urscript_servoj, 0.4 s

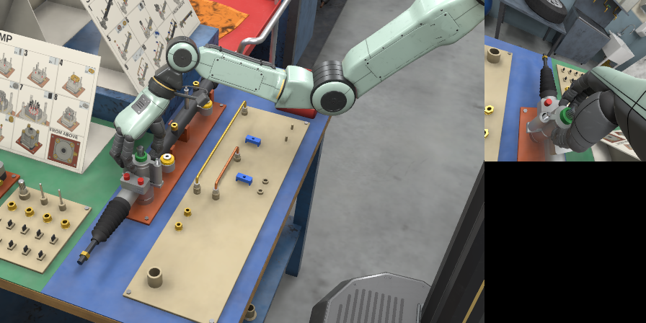R joints -14 37 71 23 -78 -38, 736 257 1039, 1 1 -100, 60 80 1, 41, tips 20 27 148, 30 87 150, 8 87 150, -13 52 67. Torso joints 786. Camera 276 1249 2034, 16 -72 -68, -96 -26 5
servoj([-0.2405, 0.6478, 1.2330, 0.4027, -1.3569, -0.6675])
rq_move(163)
set_thumb([0.020, 0.027, 0.148])
set_index([0.030, 0.087, 0.150])
set_middle([0.008, 0.087, 0.150])
set_ring([-0.013, 0.052, 0.067])
set_torso([0.786])

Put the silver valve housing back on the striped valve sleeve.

rq_move(123)
set_thumb([0.019, 0.017, 0.148])
set_index([0.030, 0.095, 0.150])
set_middle([0.008, 0.098, 0.150])
set_ring([-0.013, 0.051, 0.073])
